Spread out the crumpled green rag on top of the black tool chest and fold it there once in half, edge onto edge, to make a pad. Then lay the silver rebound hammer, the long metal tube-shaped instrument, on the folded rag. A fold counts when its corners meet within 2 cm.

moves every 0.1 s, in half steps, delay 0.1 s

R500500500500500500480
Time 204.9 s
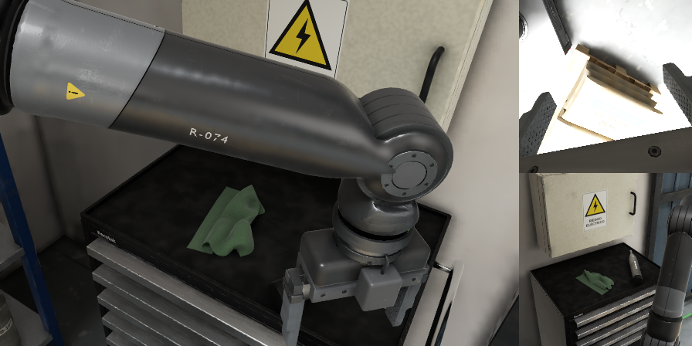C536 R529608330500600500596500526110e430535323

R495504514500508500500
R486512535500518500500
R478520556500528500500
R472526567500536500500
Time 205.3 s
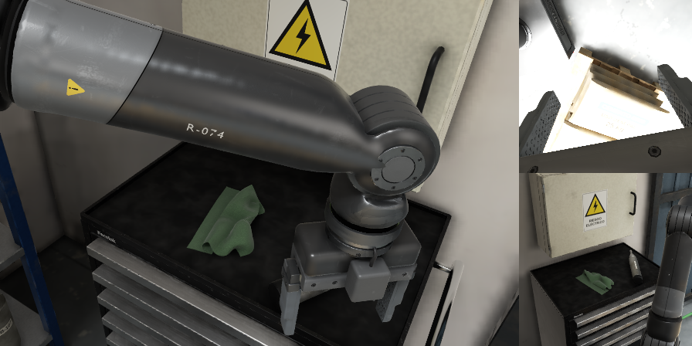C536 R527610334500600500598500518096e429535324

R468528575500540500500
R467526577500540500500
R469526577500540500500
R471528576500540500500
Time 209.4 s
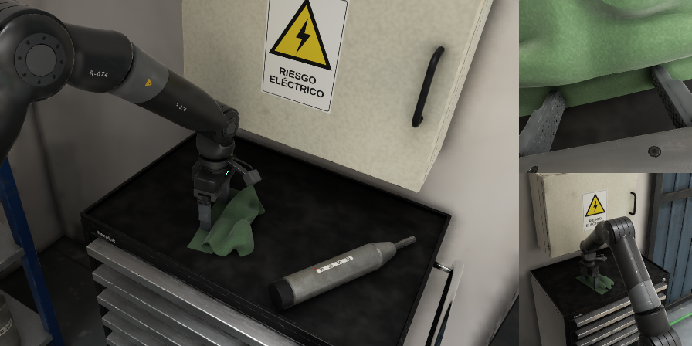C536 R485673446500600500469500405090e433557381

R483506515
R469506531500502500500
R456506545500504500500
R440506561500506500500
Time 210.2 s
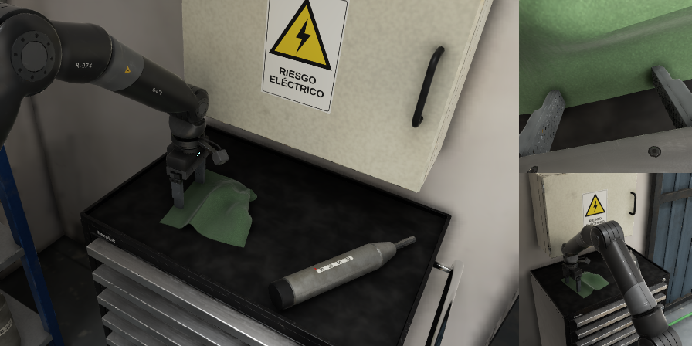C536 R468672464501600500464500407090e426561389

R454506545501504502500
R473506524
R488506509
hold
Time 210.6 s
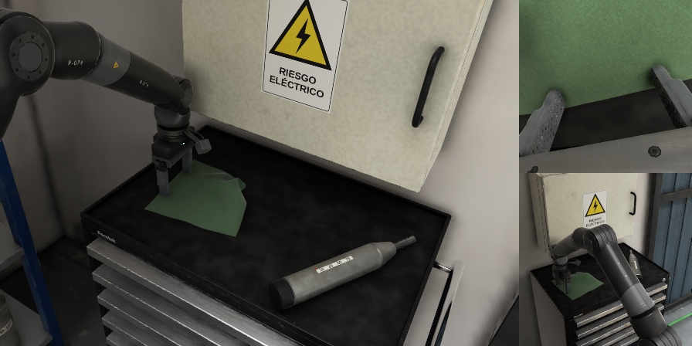C536 R460672472500600500461500408090e421564394

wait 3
R503482489499496498520
R508458477497490495500
R525448469497480488500
R538460465496472485500
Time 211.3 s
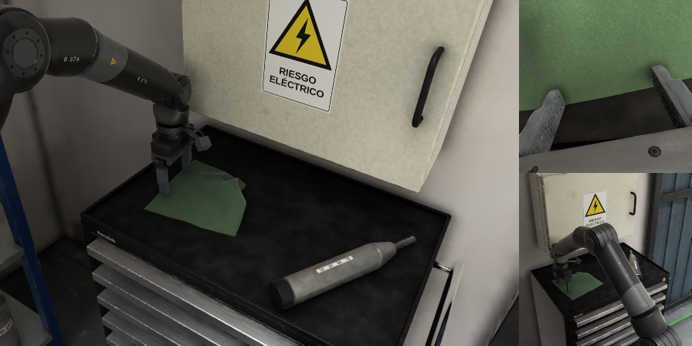C536 R461669470502600499464500407090e420561392

R550476468497468480500
R552488478496468478500
R553494482496468478500
R557494483498470478500
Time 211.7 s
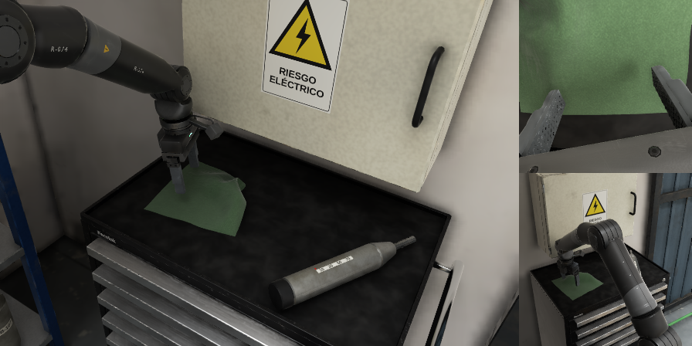C536 R468663464513599499482501402090e419556388

R560494484499470480500
R560496486499468480500
R567498488501468479500
R570500492503468479500e520496489
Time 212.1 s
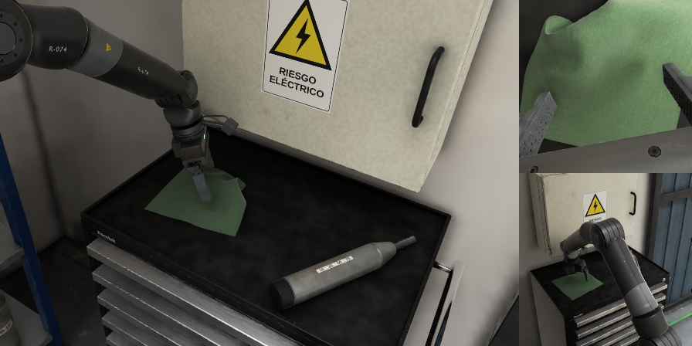C536 R482662460529596503508501400110e419555386

R575500493503468481500
R575500495503468481500
R573504495504470482500
R566512499503474487500
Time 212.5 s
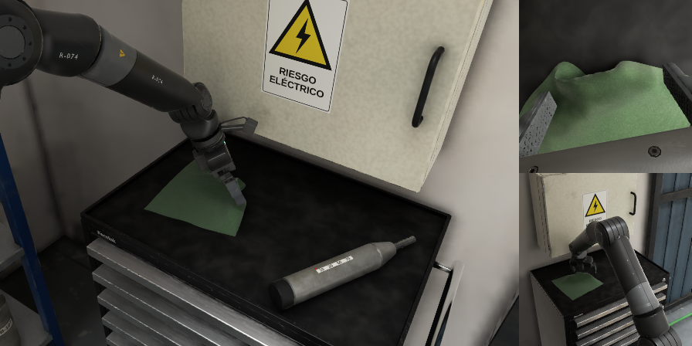C536 R495662459540591511528500404110e424555383

R546526502499484496500
R524540506497494503500
R507540504
R502532501501500502500
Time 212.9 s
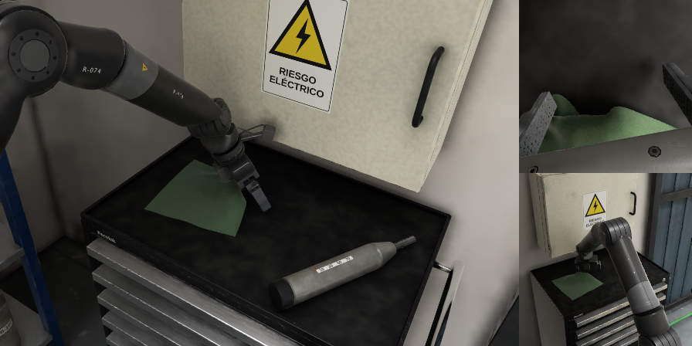C536 R507667459543589518542498409110e430558384

R498516501
R502506499
R512504507501500496500
R526504514503500489500
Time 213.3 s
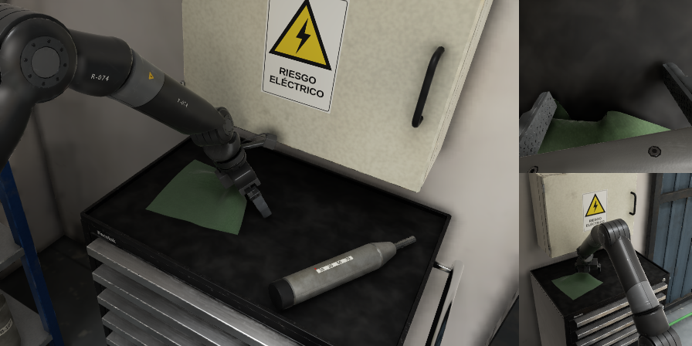C536 R507671460542589519542499409110e432560385

R534502518504500484500
R536502517504500484500
R536502517506500484500
R536502517506500484500
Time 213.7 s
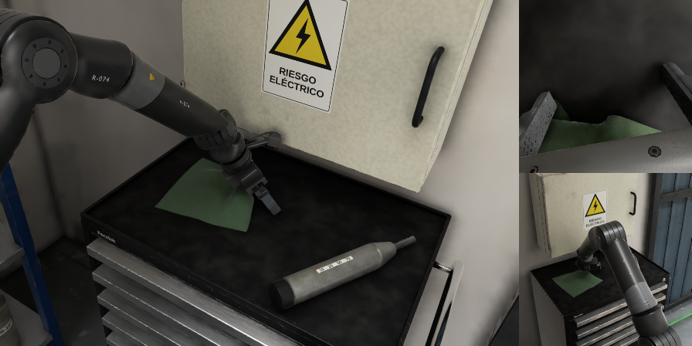C536 R513671463549584522543499410110e430563389

R536502517504502484500
R528500513503502487500
R508490498502500491500
R489480482
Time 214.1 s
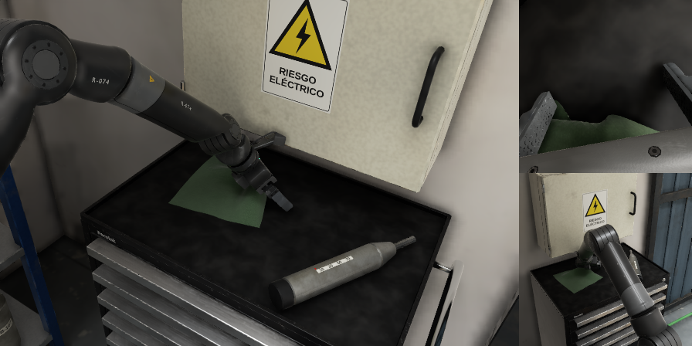C536 R520671466557578526542499409110e428567394

R471468468
R465468462
R468472465
R477482475
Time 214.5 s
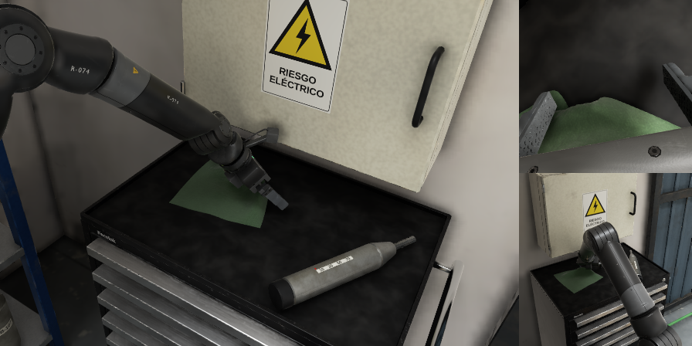C536 R515666461558577526543499410110e421561391

R486490487
hold
hold
hold
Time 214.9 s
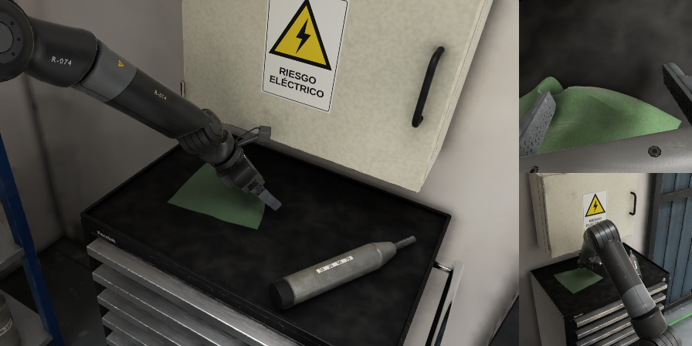C536 R512663457559577526543498409110e418558389

R472500497499504504460
R444500492496508509460
R416500489496510516460e475474478
R409506485494512518460e481472474
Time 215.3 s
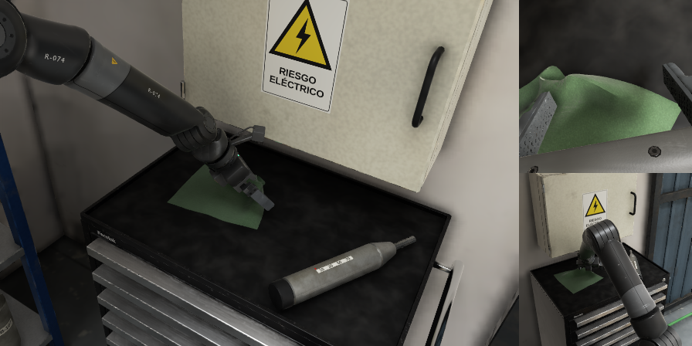C536 R507663457557579524540499408107e415556388

R416518489494508518460e485482483
R433534491495504514467e491496498
R463540493496502509500e498506509
R482536494e499510513
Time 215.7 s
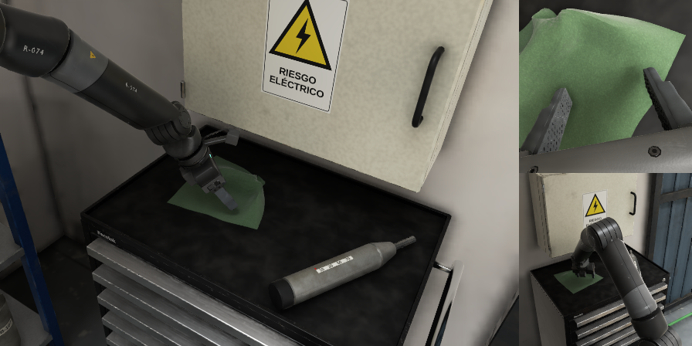C536 R490667454549586518535500406071e412552385

R488522485
R480506470
R472502458
R469502454
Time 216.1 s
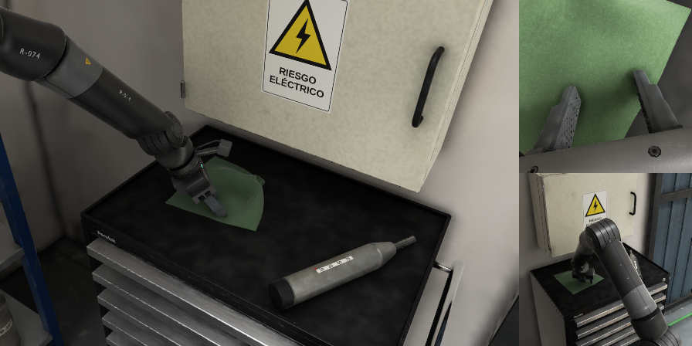C536 R486671451547586517535500406056e410552386

R473502460
R479498466
R490478480500502500500
R503456495500504500500
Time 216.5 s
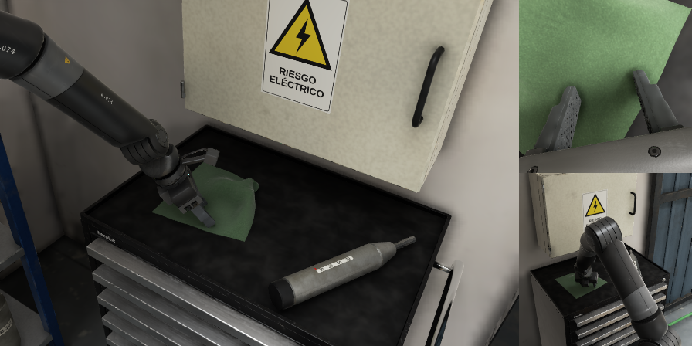C536 R481671443547586517535500406056e405549382

R528456511501514498500
R551472522501526496500
R563488529500532494500
R568492530500532494500
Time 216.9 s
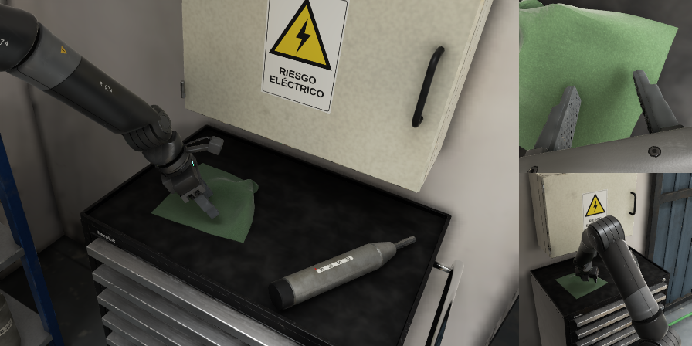C536 R485664444550586513526500403056e405548381

R566496530500532492500
R563498527502532491500
R549498522502526493500e516538537
R537498515501518496500
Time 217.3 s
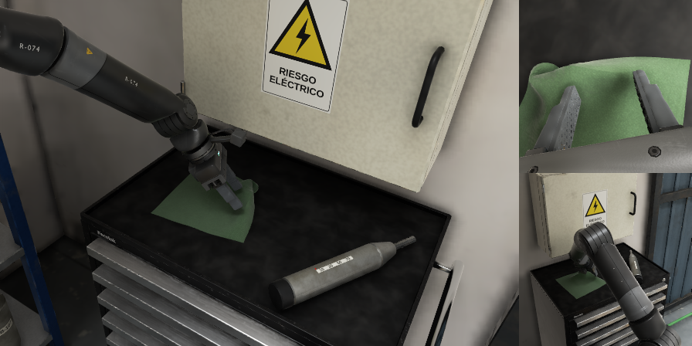C536 R499663450556583501502499400056e407557392

R519498507
hold
R502498499
hold
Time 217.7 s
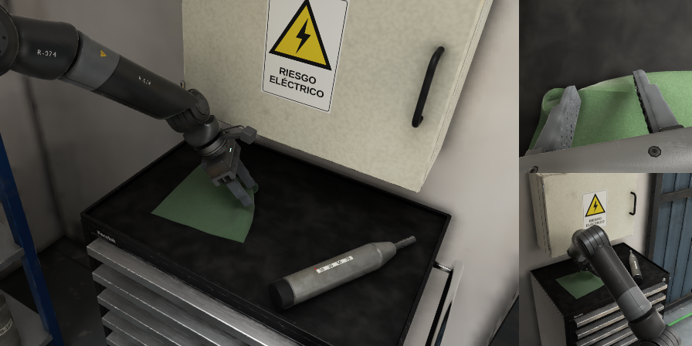C536 R504663452557582496494500400056e410561395

R501502502499502498508
R507510513500508494500
R517520525500512492500
R520528530498512492500
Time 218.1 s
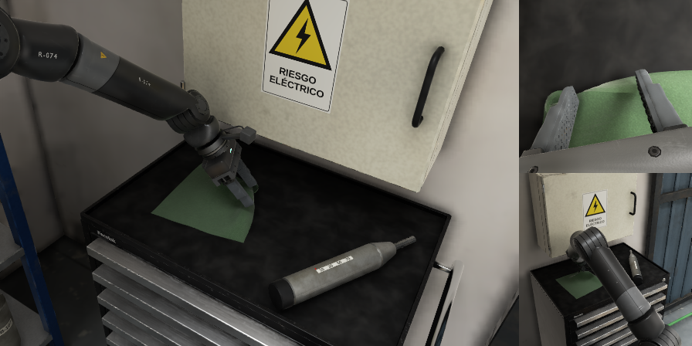C536 R505664454559581494491500400064e409563397

R518530528499508496500
R511528518
R506524507
R500516500
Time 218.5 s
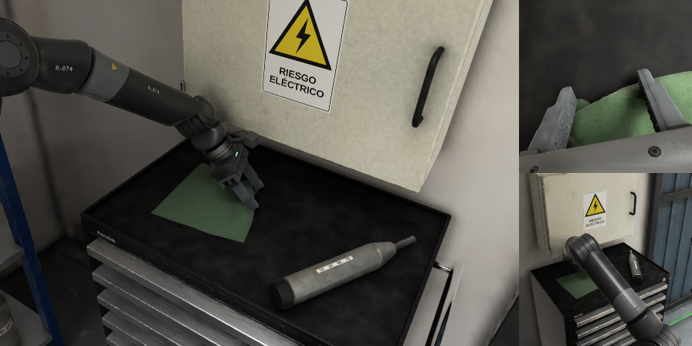C536 R508670459561579491486500401064e411572404

hold
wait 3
R500504500500500500540
R500504500500500500540
R499504498500500500540
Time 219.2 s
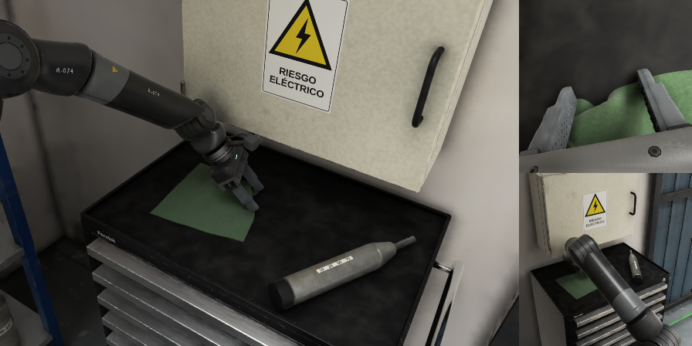C536 R508671459561579491486500401064e411573405

R499504498500500500540
R499504498500500500540
R499504498500500500536
hold
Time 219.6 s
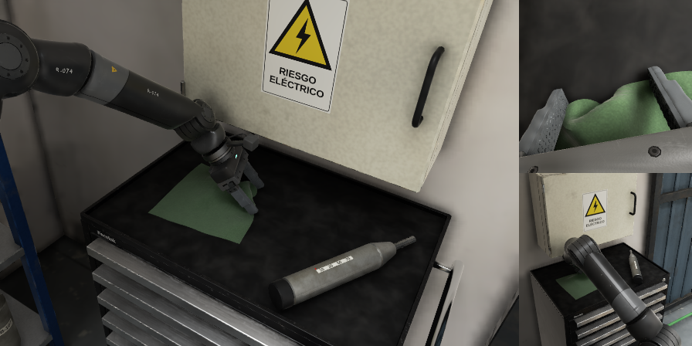C536 R508671459561578491486500401088e410573405

hold
R500504500501500502500
hold
hold
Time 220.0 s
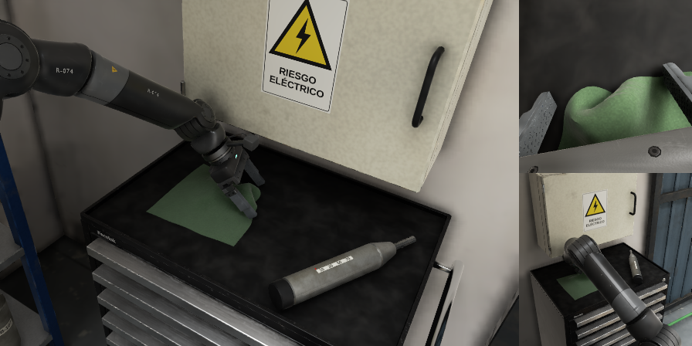C536 R508671459561579491486500401110e410573405

hold
R499490490502502501460
R499476482502506501460
R500470477502508501460
R501478479501510502460
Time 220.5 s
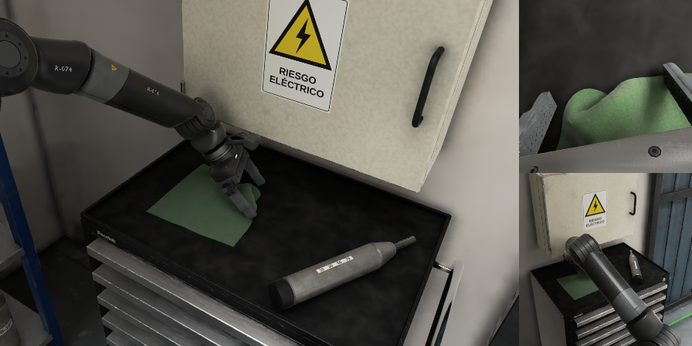C536 R508670458561579490485500401110e410571404

R502488485501508502460
R500496494501504502468
R499498498500500500500
hold
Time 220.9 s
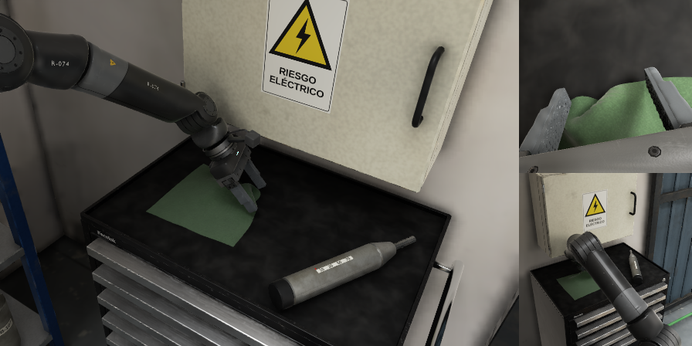C536 R508666454559580487479500402077e410569402

R500500500
hold
R500502500
R501512502
R501524502500498500500
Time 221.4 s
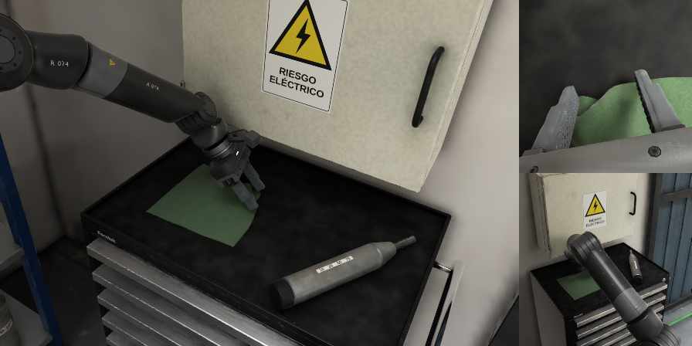C536 R508666454559580487479500402058e410569402

R500528500
R500520500
R499512502
R499504502500500500540
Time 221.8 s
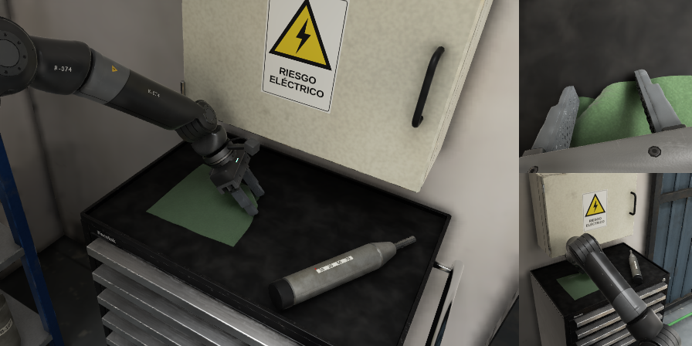C536 R508671454559580488480500402058e411572404

R501504502500500500540
R501504502501500502540
R500504500501500502540
R500504500500500500540
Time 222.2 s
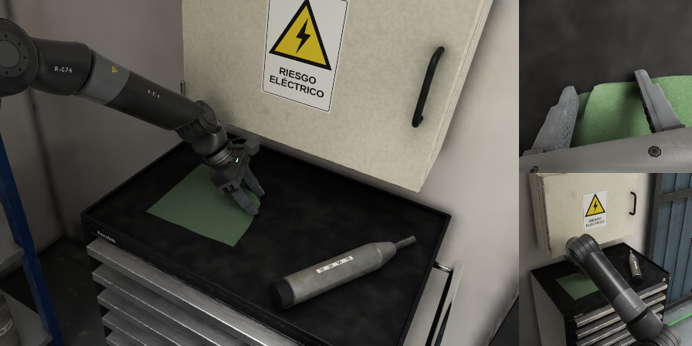C536 R508671455559580488480500402058e411572404

R500504500500500500539
hold
hold
hold
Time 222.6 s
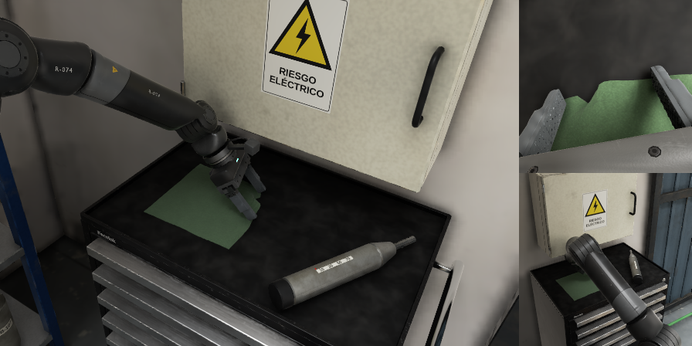C536 R508671455559580488480500402093e411572404

hold
hold
hold
R519502493496498499500
R538502488493494498500
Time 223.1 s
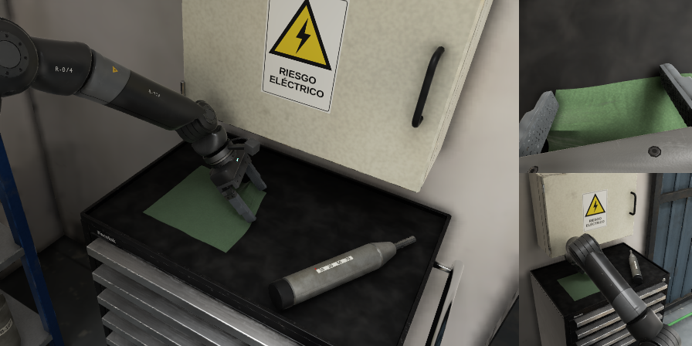C536 R509671455559580488480500402105e411572404

R552502486495488497500
R555502490497484497500
R554502492497482495500
R548500494497484495500
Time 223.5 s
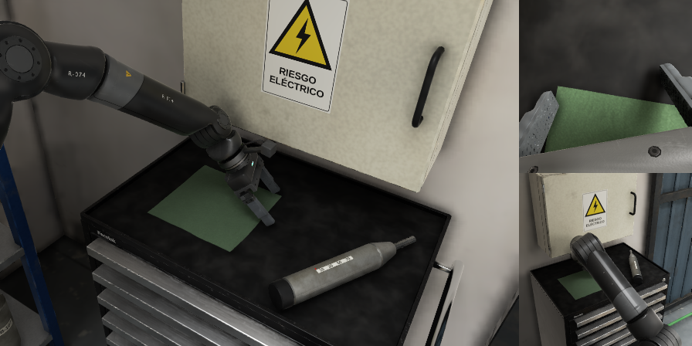C536 R519671453562578492489498401105e415573404

R530494494498490499500
R510486491498496501460
R486478477500496508460
R472476458500494516460
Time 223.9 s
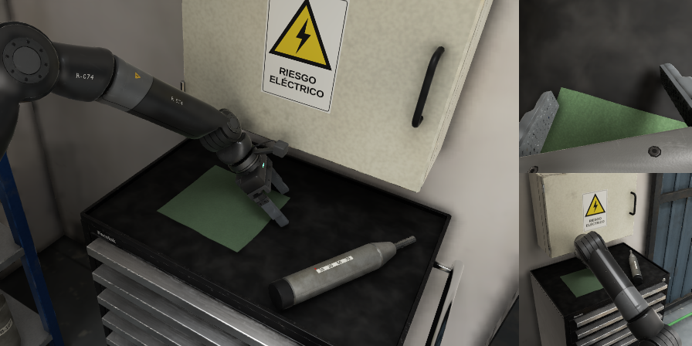C536 R523669451564577495495497400105e419572402

R468474449499494519500
R470478456498494517500
R481486474499496511460
R493496489500500506460
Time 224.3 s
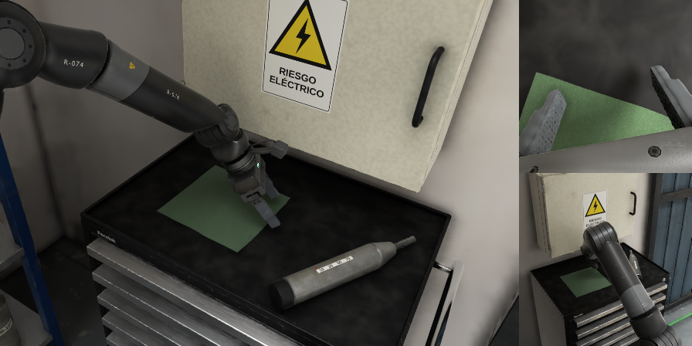C536 R517664442554584497500497400084e420561392

hold
hold
hold
hold
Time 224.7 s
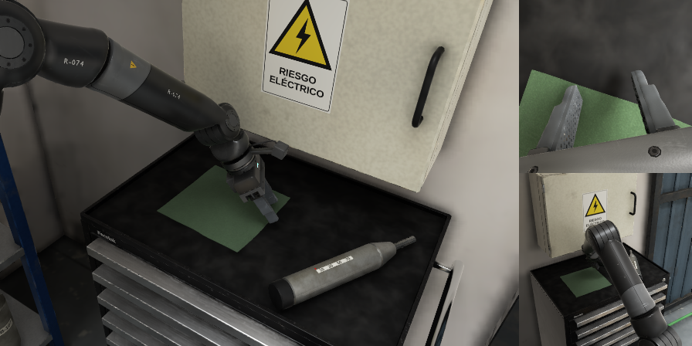C536 R517664442553585497500497400052e421559390

hold
R490500486498496509500
R476500473499492521500
R467500461500490531500
R458500459499488535500
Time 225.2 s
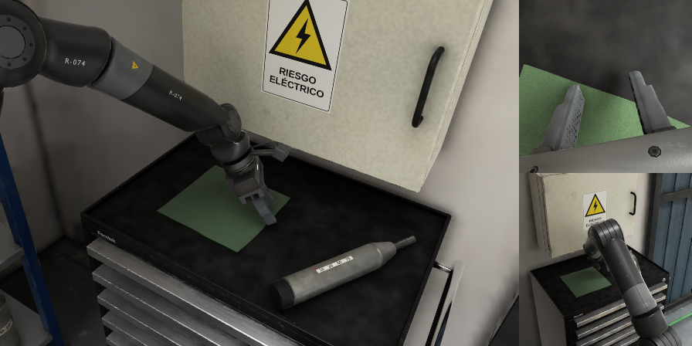C536 R515664439547588498503496400048e423557386

R455498456498486538500
R453498457498486538500
R455498456498488538500
R456498458498488538500e536488449
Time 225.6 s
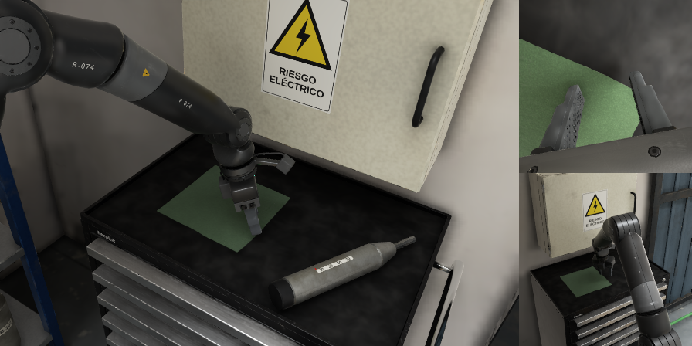C536 R507664431527596500512497401048e431551373

R464498464498490532500
R474496472500492523500
R484498486499496513500
hold
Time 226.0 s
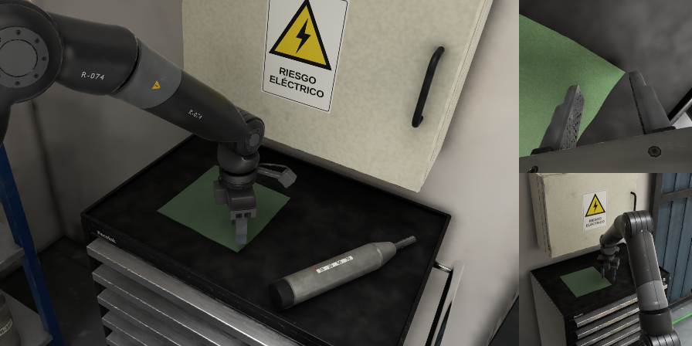C536 R498664423502600500521500402048e437549365

hold
hold
R502520501
R503540503
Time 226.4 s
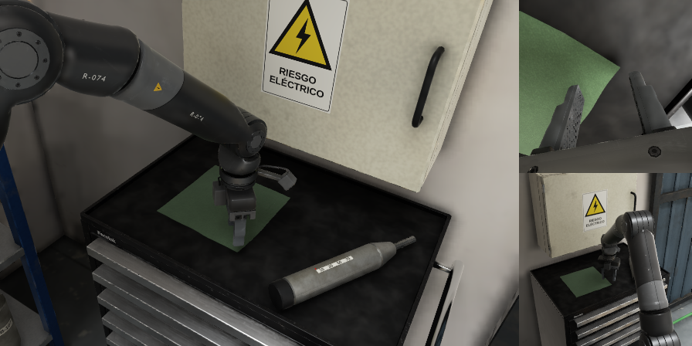C536 R497664422500600500522500402048e437549365

R502548501
R501536502
R500522500
hold
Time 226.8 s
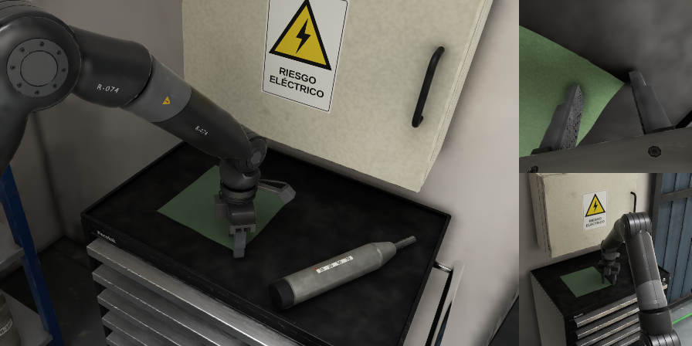C536 R498672423500600500521499402048e440552368

R500504500500500500460
R500502500500500500460
R500502500500500500460
hold
R499502498498500501490
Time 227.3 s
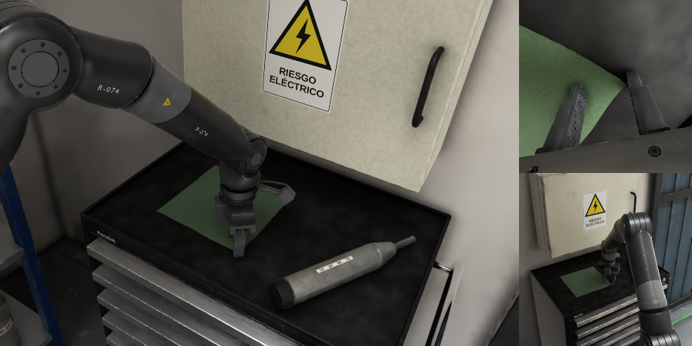C536 R498672423500600500521500402039e440552368

R499502498498500501490
R499502498500500500490
R499502498500500500494
hold
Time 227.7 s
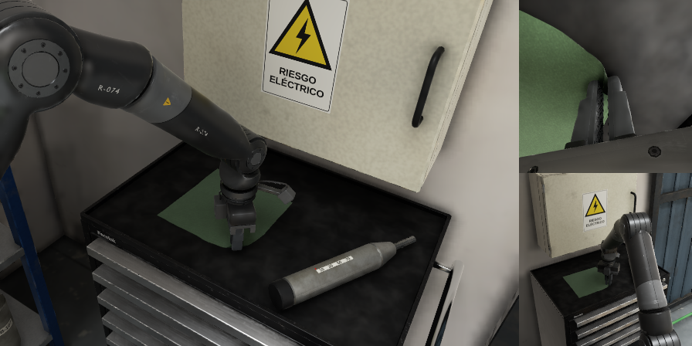C536 R498672423500600500521500402007e440552368

hold
R499502498498500501495
hold
hold
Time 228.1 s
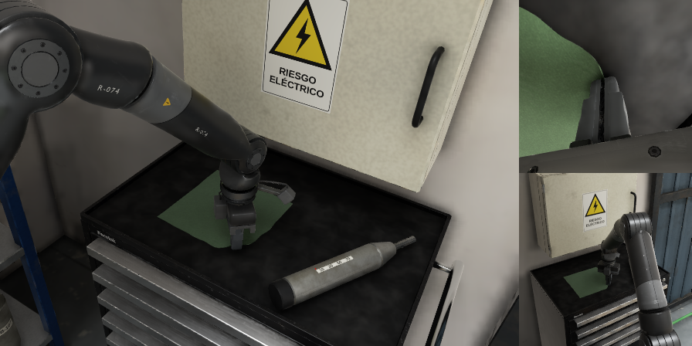C536 R498672423500600500521500402002e440553368

hold
R496486501500488500500
R493470504500478500500
R489454507499470498500
R487450507498466499500
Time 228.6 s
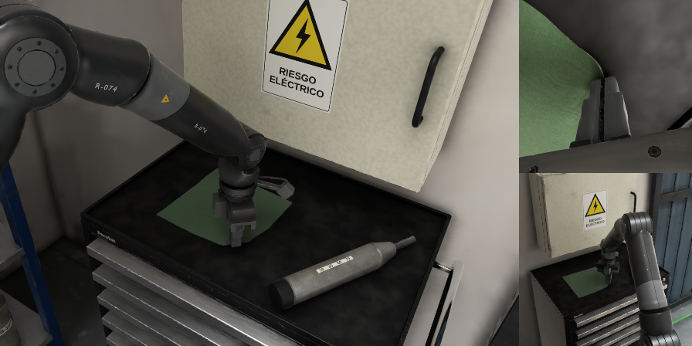C536 R497670423500600500529500404002e439551367

R482456509493464496500
R480466511488464495500
R478472512487464491500
R478474510487466491500
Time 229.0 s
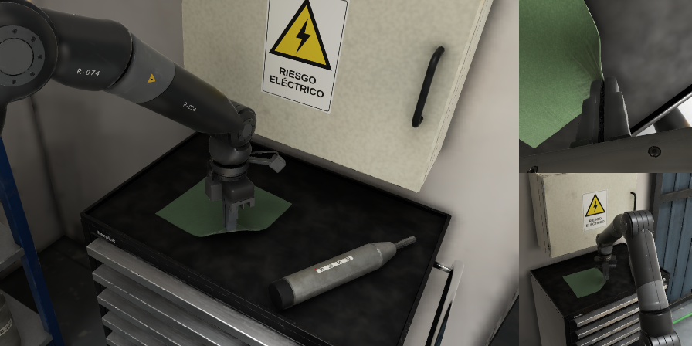C536 R494662425503600497549496413002e435548365

R474478511487466489500
R473484513487466489500
R471486514486466487500
R469490515488466487500
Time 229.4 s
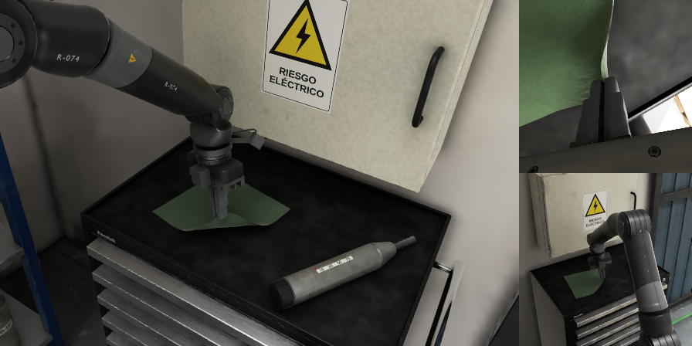C536 R489657427511599489568484428002e429546366

R467492515490466486500
R465494516490466486500
R463496516490466486500
R461500517492466484500e473490499
